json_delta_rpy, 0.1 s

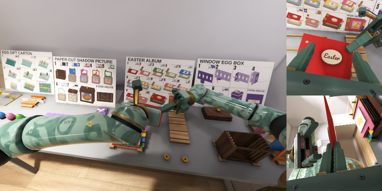R 448 -228 162, -4 99 -13, 14 -12 -98, 2. L 444 -166 204, 62 -55 -57, -67 -75 0, 74. Base. Head -22 39. Camera 177 -33 509, 72 -29 -63, -38 -93 0

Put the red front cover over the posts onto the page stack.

{"right": {"grip": 0.00}, "left": {"position": {"x": 1.3, "y": -1.7, "z": -8.4}, "rotation": {"roll": 0.0, "pitch": 0.2, "yaw": 0.2}, "grip": 0.58}}
